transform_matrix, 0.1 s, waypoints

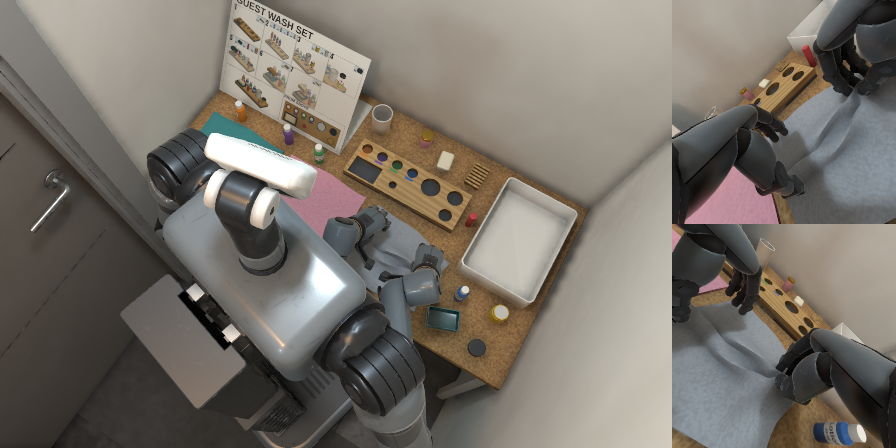R 390 -96 49, -1 0 -100, 91 42 -1, 2, tips 19 43 120, 25 63 125, 6 61 126, -13 55 121. L 361 48 49, 0 0 -100, -100 -8 0, 69, tips 17 -3 124, 27 -89 125, 6 -89 125, -16 -89 121. Base. Camera -43 -244 1408, 25 26 -93, 73 -69 0
right matrix: -0.416 0.909 -0.007 0.390 0.909 0.416 0.003 -0.096 0.005 -0.006 -1.000 0.049; gripper: 0.002; thumb: 0.019 0.043 0.120; index: 0.025 0.063 0.125; middle: 0.006 0.061 0.126; ring: -0.013 0.055 0.121
left matrix: 0.078 -0.997 -0.001 0.361 -0.997 -0.078 0.002 0.048 -0.002 0.001 -1.000 0.049; gripper: 0.069; thumb: 0.017 -0.003 0.124; index: 0.027 -0.089 0.125; middle: 0.006 -0.089 0.125; ring: -0.016 -0.089 0.121
base: 0.000 0.000 0.000

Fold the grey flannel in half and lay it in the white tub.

right matrix: -0.410 0.912 -0.003 0.390 0.912 0.410 0.001 -0.096 0.002 -0.002 -1.000 0.049; gripper: 0.000; thumb: 0.021 0.065 0.109; index: 0.023 0.042 0.117; middle: 0.006 0.048 0.119; ring: -0.014 0.055 0.121
left matrix: 0.079 -0.997 -0.001 0.361 -0.997 -0.079 0.001 0.048 -0.001 0.001 -1.000 0.049; gripper: 0.070; thumb: 0.017 -0.004 0.124; index: 0.027 -0.090 0.125; ring: -0.016 -0.090 0.121
base: 0.000 0.000 -0.001
